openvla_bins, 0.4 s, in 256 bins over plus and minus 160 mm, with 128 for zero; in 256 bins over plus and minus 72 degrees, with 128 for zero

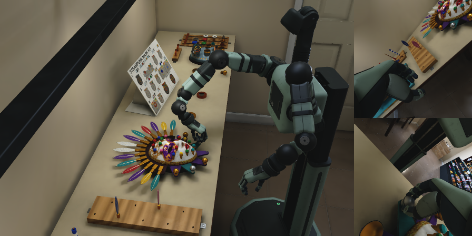R 106 103 1862, 0 81 59, 97 15 -21, 18, tips 12 23 105, 21 53 106, 5 54 105, -8 34 53. L 265 251 1361, 2 81 59, 100 3 -7, 27, tips 13 -20 104, 18 -58 105, 3 -59 105, -10 -59 102. Base. Camera 1249, -1 -81 -59

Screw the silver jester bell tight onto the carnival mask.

129 128 128 128 195 176 10 128 128 128 128 127 128 128 128 128 128 128 127 128 128 128 128 128 128 83 128 128 128 128 128 128 128 128 128 128 128 128 128 128 128
